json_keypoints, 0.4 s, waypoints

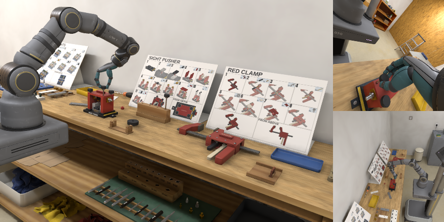R 448 12 145, -6 1 -100, -53 84 4, 18, tips 12 22 105, 20 53 105, 6 53 105. Base. Camera -444 -924 422, 80 53 -28, 57 -82 7
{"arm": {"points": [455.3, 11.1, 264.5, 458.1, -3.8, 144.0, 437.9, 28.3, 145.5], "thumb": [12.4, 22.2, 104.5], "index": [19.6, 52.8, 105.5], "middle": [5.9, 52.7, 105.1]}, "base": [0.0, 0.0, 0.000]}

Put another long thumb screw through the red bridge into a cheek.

{"arm": {"points": [455.2, 14.2, 253.4, 456.8, 6.0, 133.2, 439.1, 19.8, 134.1], "thumb": [13.6, 31.3, 102.5], "index": [18.6, 46.8, 103.7], "middle": [5.8, 49.6, 104.0]}, "base": [0.0, 0.2, 0.001]}
